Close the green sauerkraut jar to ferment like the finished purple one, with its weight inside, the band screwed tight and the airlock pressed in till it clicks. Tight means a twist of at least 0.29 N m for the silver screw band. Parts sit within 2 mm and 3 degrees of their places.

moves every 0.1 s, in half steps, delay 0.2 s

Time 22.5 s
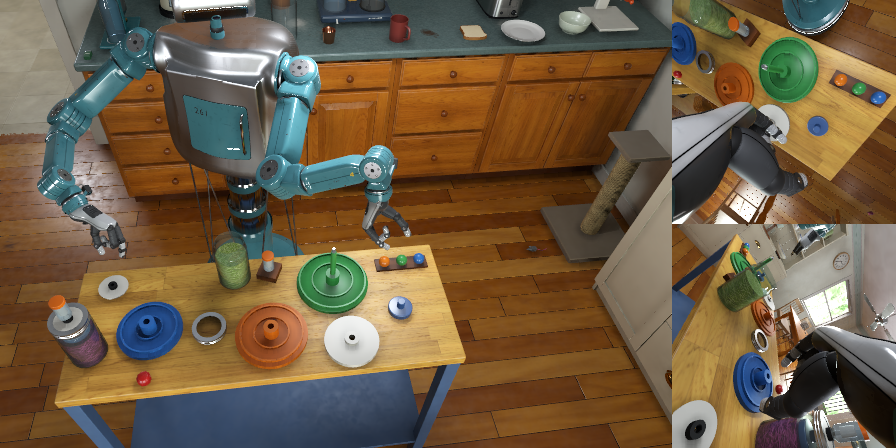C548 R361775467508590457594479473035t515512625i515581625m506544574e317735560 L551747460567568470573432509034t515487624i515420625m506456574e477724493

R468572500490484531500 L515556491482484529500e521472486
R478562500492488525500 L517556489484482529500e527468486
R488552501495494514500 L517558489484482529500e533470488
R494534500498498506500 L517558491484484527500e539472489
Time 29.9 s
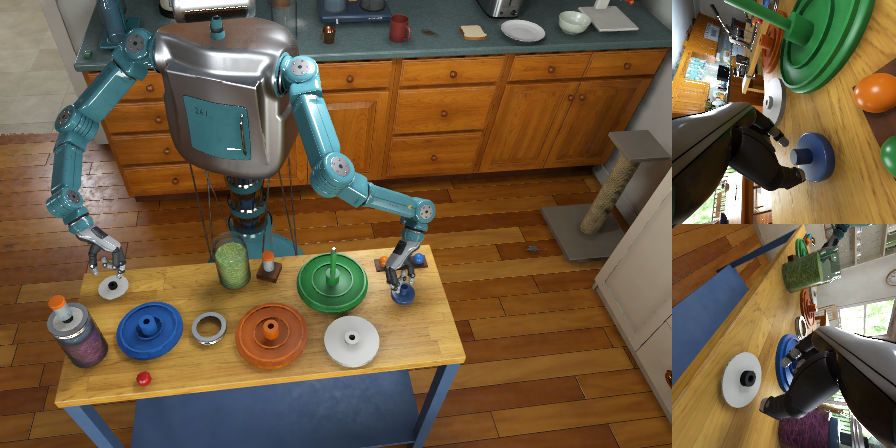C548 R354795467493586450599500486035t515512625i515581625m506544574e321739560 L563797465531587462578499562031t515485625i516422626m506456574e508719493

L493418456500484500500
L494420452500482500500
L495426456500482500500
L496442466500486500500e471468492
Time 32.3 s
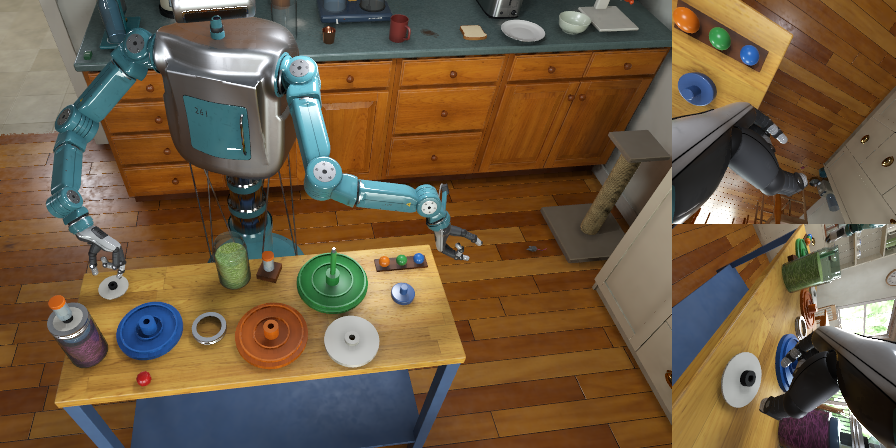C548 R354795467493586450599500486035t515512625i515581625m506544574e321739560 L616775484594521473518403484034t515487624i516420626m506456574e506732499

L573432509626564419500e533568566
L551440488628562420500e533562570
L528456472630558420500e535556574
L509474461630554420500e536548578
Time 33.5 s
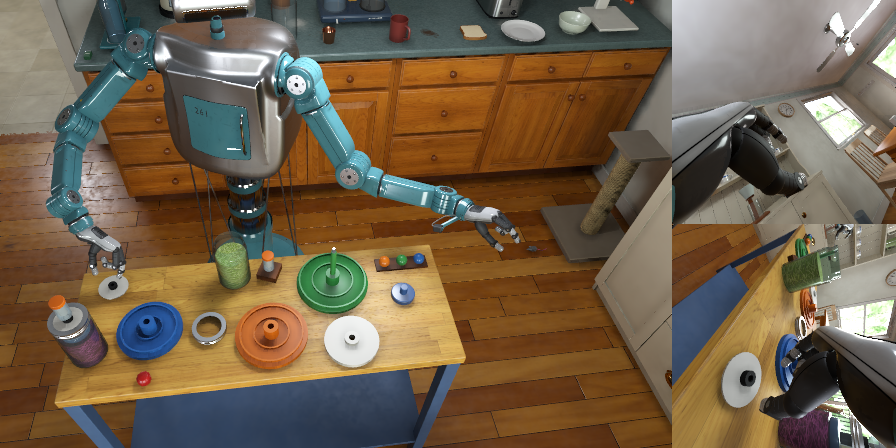C548 R354795467493586450599500486035t515512625i515581625m506544574e321739560 L627764474564546439479587544034t515487624i516420626m506456574e529756543

L469538508545536461500
L475532512534530471500
L483524509524522478500
L490516507513514487500
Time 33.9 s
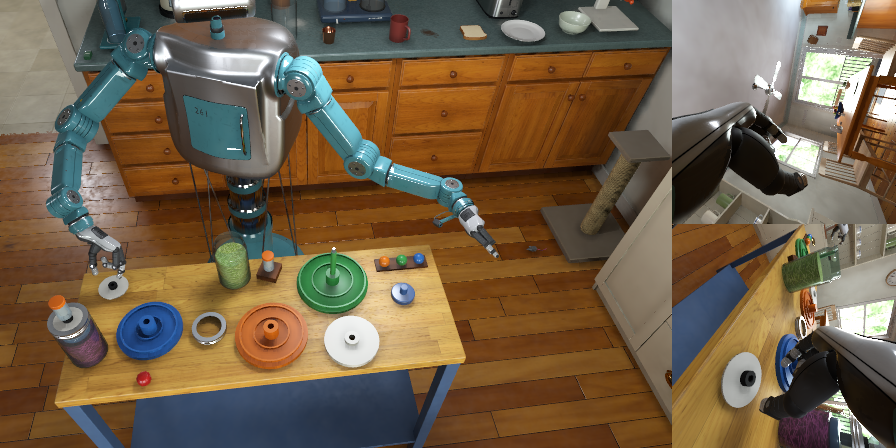C548 R354795467493586450599500486035t515512625i515581625m506544574e321739560 L620772475563549439523563574034t515487624i516420626m506456574e534754551

L494508502506506496500
hold
L500500500
hold
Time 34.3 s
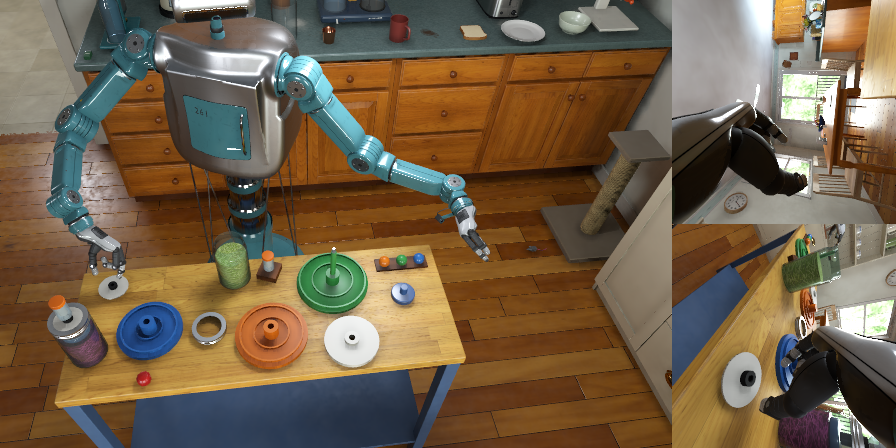C548 R354795467493586450599500486035t515512625i515581625m506544574e321739560 L618775476562549438535554577034t515487624i516420626m506456574e535754553

hold
L488502499504504500500
L474504496510510499500
L453508491518514501500
L437510489524520500500e488512525
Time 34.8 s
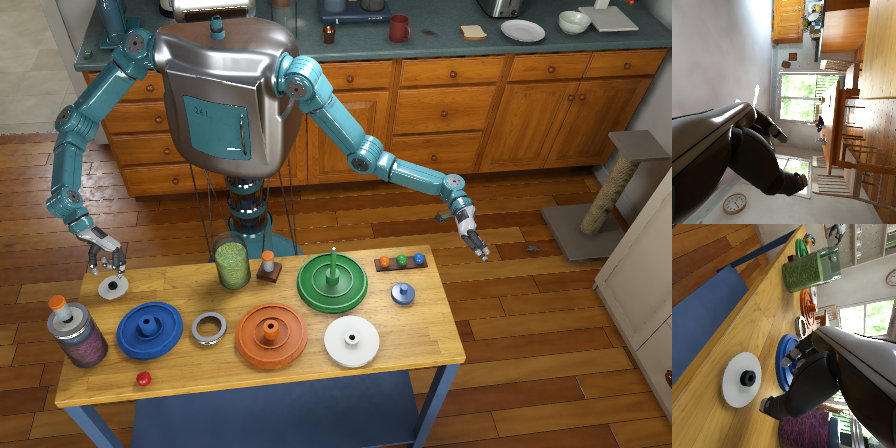C548 R354795467493586450599500486035t515512625i515581625m506544574e321739560 L616776476560550438536552577034t515487624i516420626m506456574e535754554

L429512487526524498500
L427512485528524498500
L427514485528524500500
L427514487528524500500
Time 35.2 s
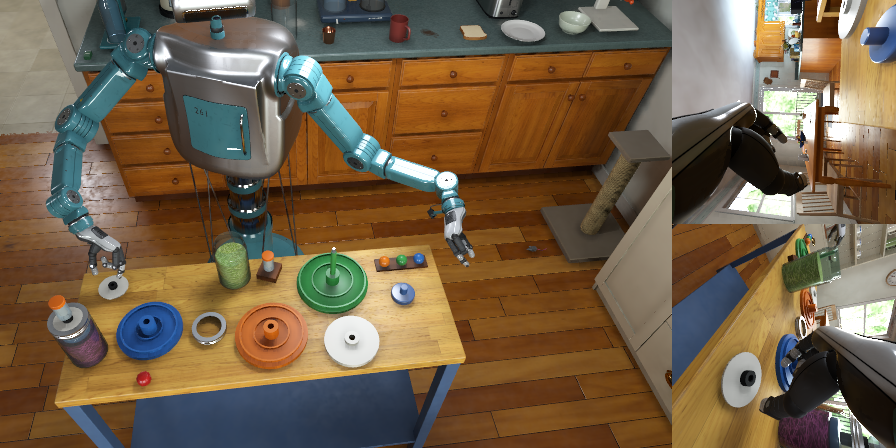C548 R354795467493586450599500486035t515512625i515581625m506544574e321739560 L602778473552561440548537579034t515487624i516420626m506456574e533756560

L427512485528524500500
L427512485528524500500
L427514485528524500500
L427512485528524500500
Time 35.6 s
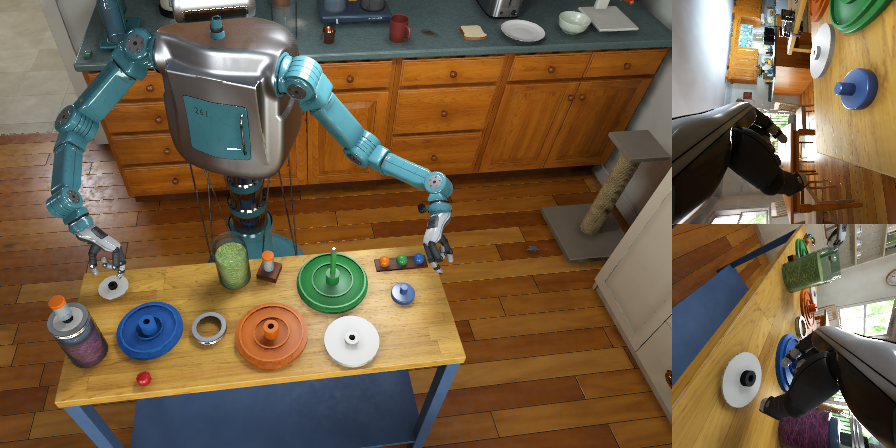C548 R354795467493586450599500486035t515512625i515581625m506544574e321739560 L586782470542573446562520576034t515487624i516420626m506456574e534755563

L427512485528524500500
L429514485526522502500
L447520488520518501500
L469528492512510501500
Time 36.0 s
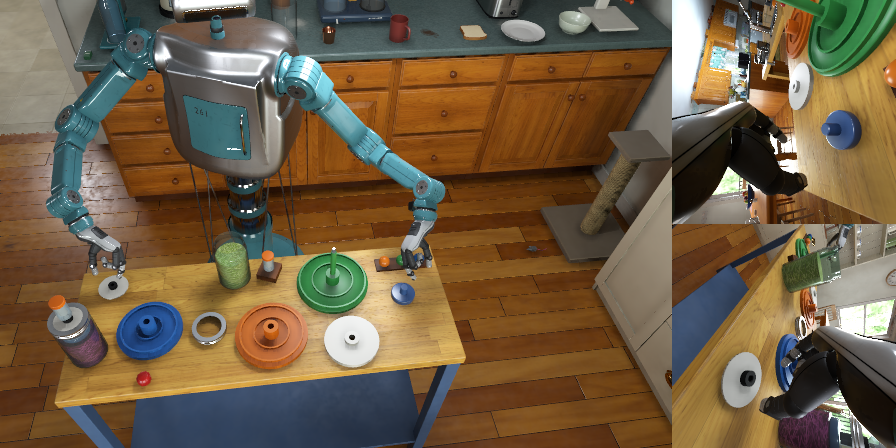C548 R354795467493586450599500486035t515512625i515581625m506544574e321739560 L569785467534584457574505567034t515487624i516420626m506456574e537752561

L486524497506504502500
hold
hold
L500500500
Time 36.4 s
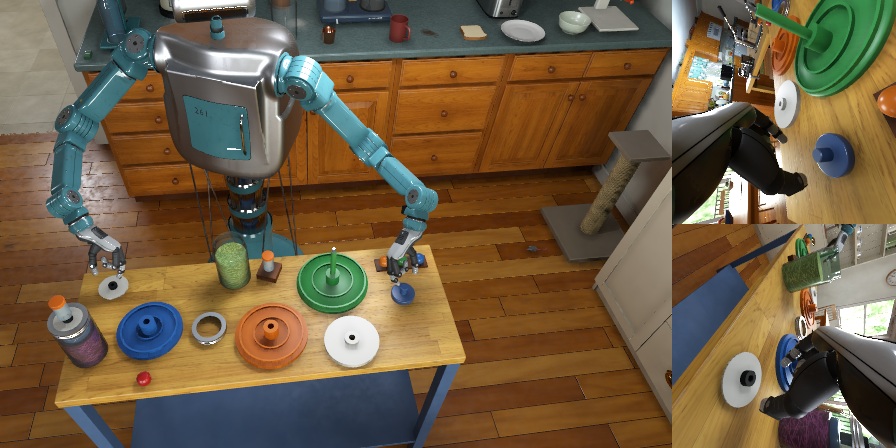C548 R354795467493586450599500486035t515512625i515581625m506544574e321739560 L563790466530587462579500562034t515487624i516420626m506456574e538752559

hold
L500504500t500496500i499504499
L500518500t500495500
L500534498498500500500i500505500
L502544498t500496500i500504500
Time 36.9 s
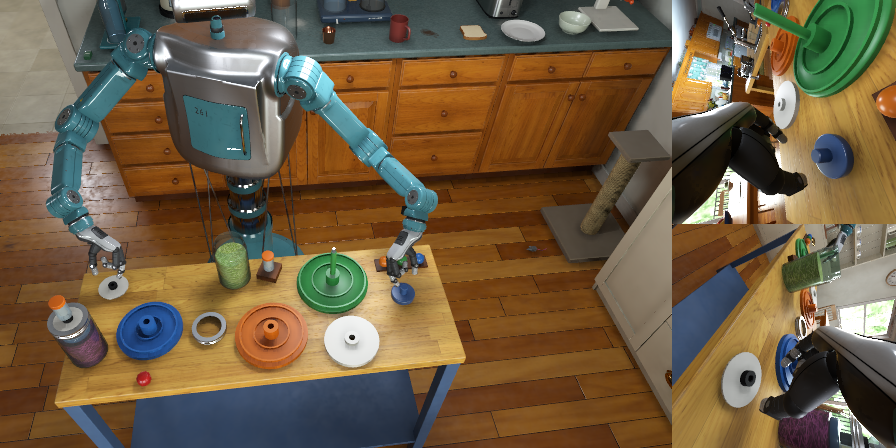C548 R354795467493586450599500486035t515512625i515581625m506544574e321739560 L563791466530587462579500562031t515485624i515422625m506456574e537753559

L500544500t500497500i500504500
L500538500t500497500i500505500
L500530500t500497500
L500516500t500497500i500504500
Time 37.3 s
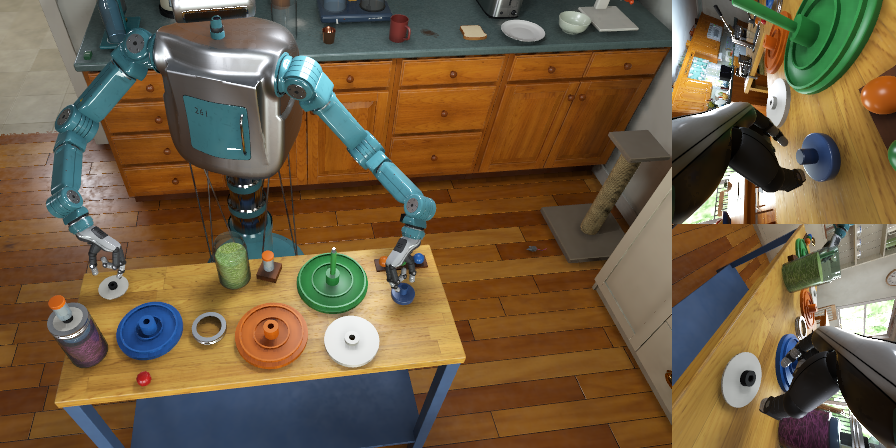C548 R354795467493586450599500486035t515512625i515581625m506544574e321739560 L563800465530587461579501562024t515480624i515427625m506456574e535755558

Lt500496500i500505500
Li500505500
Lt500496500i500505500
Lt500496500i500505500
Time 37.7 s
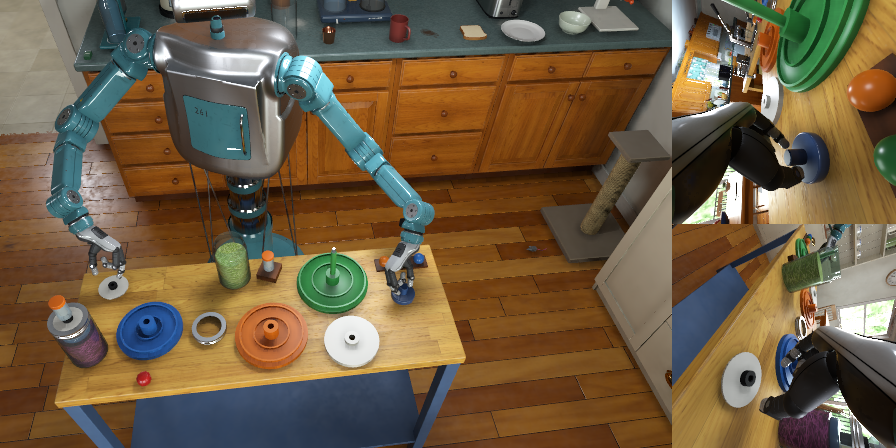C548 R354795467493586450599500486035t515512625i515581625m506544574e321739560 L563803465530587461579501562018t515477624i515432625m506456574e534755558

Li500505500
Lt499496500i500505500
Li500505500
Lt500499500i500502500
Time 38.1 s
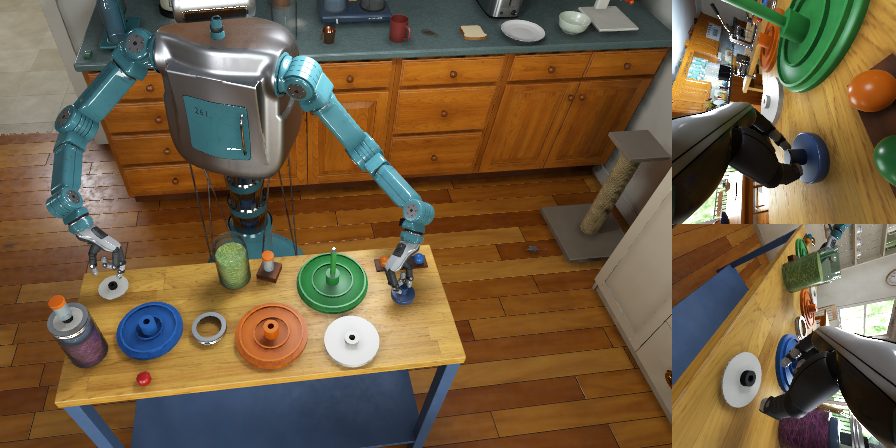C548 R354795467493586450599500486035t515512625i515581625m506544574e321739560 L563803465530587461579501562011t516473624i515438626m506456574e534755558

Lt501494499i501506498m500500499
L500494500500502498500t501489497i502511496m500500497
L498474500t501487496i502513495
L490450497500506500500t501486496i502513496m500500497
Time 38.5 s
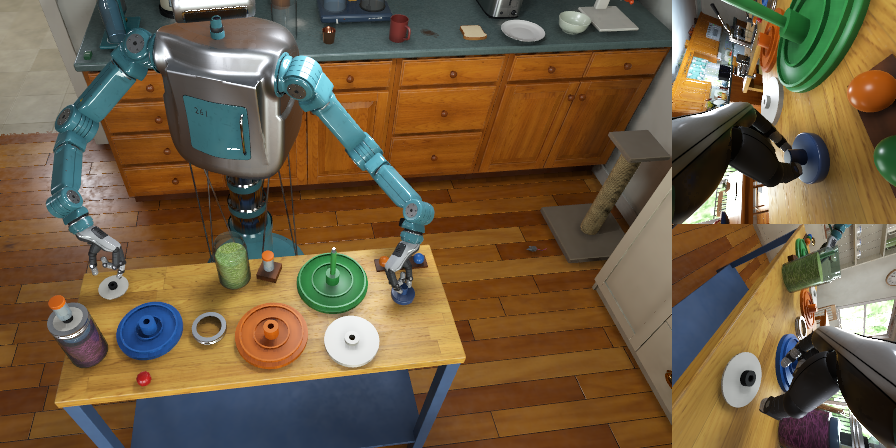C548 R354795467493586450599500486035t515512625i515581625m506544574e321739560 L563802465530587461579500561009t516472624i516440625m506456573e535755558

L465430491500516500500m500500497
L445420486500526500500m500500497
L435420485500532502500m500500497
L431422485500532502500e514484477
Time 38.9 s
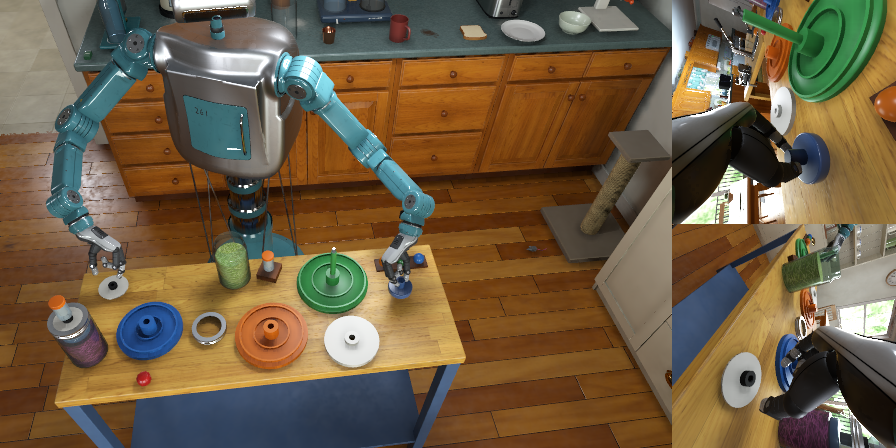C548 R354795467493586450599500486035t515512625i515581625m506544574e321739560 L556789464526587458585500552009t516472624i516440626m506456569e538752558

L429422485500534502500m500500497
L427424485500534500500
L425430487500534500500m500500497
L419436492498532502500
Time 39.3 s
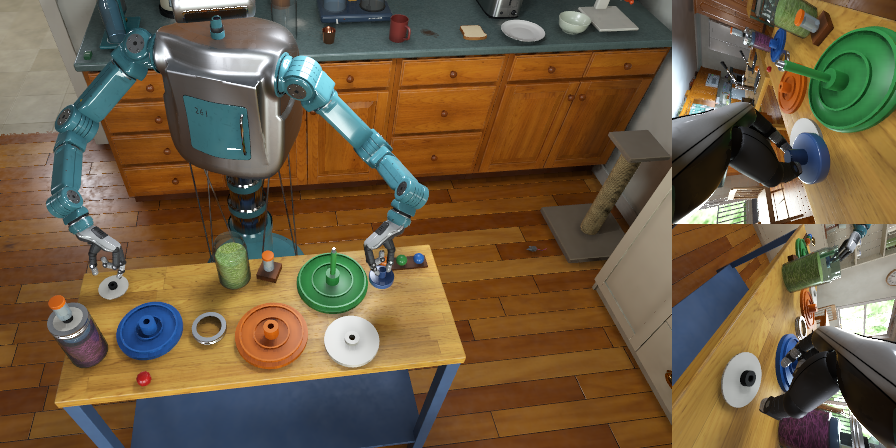C548 R354795467493586450599500486035t515512625i515581625m506544574e321739560 L540772460515587453595500530009t516472624i516440626m506456566e542748553

L412444498498530502500m500500497
L406454505500530502500
L405464511500530502500
L403474515500526502500
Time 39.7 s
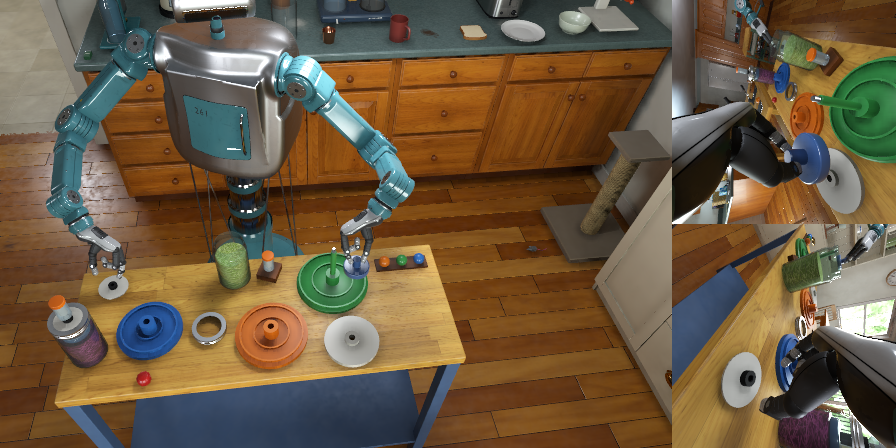C548 R354795467493586450599500486035t515512625i515581625m506544574e321739560 L521760459503587450600500507009t516472624i516440626m507456563e543744546

L399482521500524500500
L400490525500522500500
L400496527500522502500
L400498527500522502500e474516478
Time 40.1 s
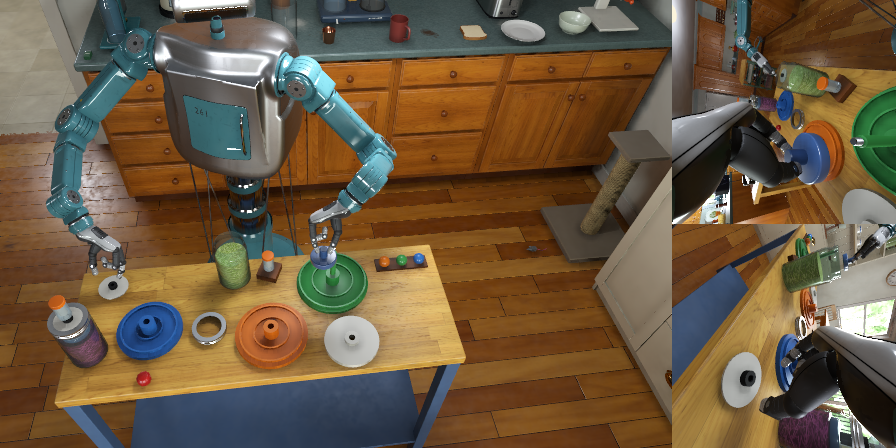C548 R354795467493586450599500486035t515512625i515581625m506544574e321739560 L499756463495587450599500489009t516472624i516440626m507456563e542744541

L400498527500520502500
L398498530500520502500
L398500530500520502500
L400500527500520502500
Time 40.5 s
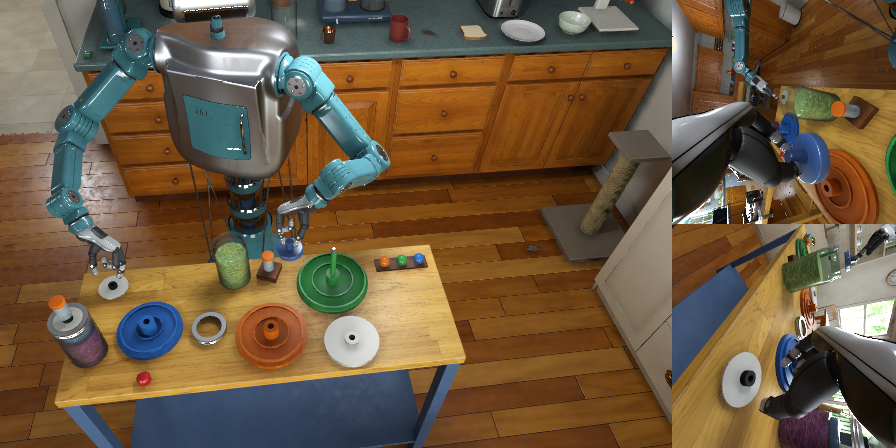C548 R354795467493586450599500486035t515512625i515581625m506544574e321739560 L476756469487587452596500473009t516472624i516440626m507456563e536747536

L400498527498520502500e451518461
L400498529498522502500e443520460
R500500500 L402498529500520502500e439516460
L412500525500518500500e441512466
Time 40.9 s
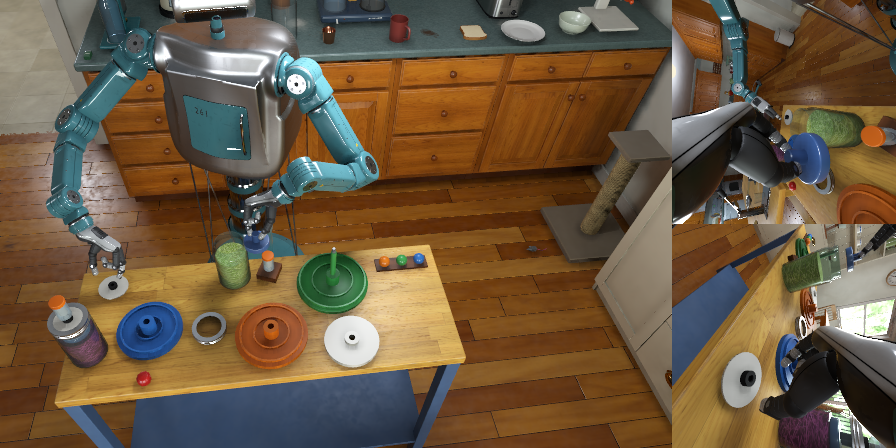C548 R354795467493586450599500486035t515512625i515581625m506544574e321739560 L454756475479586454591501459009t516472624i516440626m507456563e526751527

L437510517500514500500
L467516510
L488510505500502502500
hold
